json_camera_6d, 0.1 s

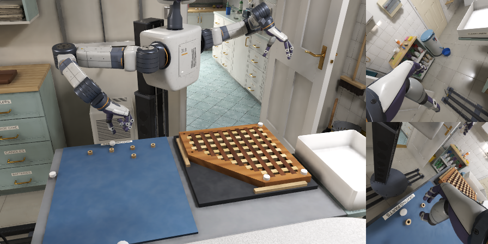R -251 28 1202, 0 88 47, 83 -26 49, 32, tips 15 23 124, 24 70 125, 7 70 125, -10 40 66, -21 39 59. L 462 -327 1489, 0 88 47, -95 -15 27, 96, tips 15 12 123, 21 -106 124, 4 -106 125, -13 -107 122, -28 -104 102. Base. Camera 700, 1 -88 -48
{"right": {"position": [-0.251, 0.028, 1.202], "rotation": [-0.552, -0.392, 0.736, 0.834, -0.261, 0.487], "gripper": 0.032, "thumb": [0.015, 0.023, 0.124], "index": [0.024, 0.070, 0.125], "middle": [0.007, 0.070, 0.125], "ring": [-0.010, 0.040, 0.066], "little": [-0.021, 0.039, 0.059]}, "left": {"position": [0.462, -0.327, 1.489], "rotation": [-0.313, 0.449, -0.837, -0.950, -0.152, 0.274], "gripper": 0.096, "thumb": [0.015, 0.012, 0.123], "index": [0.021, -0.106, 0.124], "middle": [0.004, -0.106, 0.125], "ring": [-0.013, -0.107, 0.122], "little": [-0.028, -0.104, 0.102]}, "base": [0.000, 0.000, 0.000]}

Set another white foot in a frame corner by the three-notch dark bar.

{"right": {"position": [-0.267, 0.032, 1.210], "rotation": [-0.559, -0.402, 0.725, 0.829, -0.262, 0.494], "gripper": 0.032, "thumb": [0.015, 0.024, 0.124], "index": [0.024, 0.070, 0.125], "middle": [0.007, 0.070, 0.125], "ring": [-0.010, 0.040, 0.065], "little": [-0.021, 0.039, 0.059]}, "left": {"position": [0.462, -0.327, 1.488], "rotation": [-0.313, 0.450, -0.836, -0.950, -0.153, 0.273], "gripper": 0.096, "thumb": [0.015, 0.012, 0.123], "index": [0.021, -0.106, 0.124], "middle": [0.004, -0.106, 0.125], "ring": [-0.013, -0.107, 0.122], "little": [-0.028, -0.104, 0.102]}, "base": [0.000, 0.000, 0.000]}
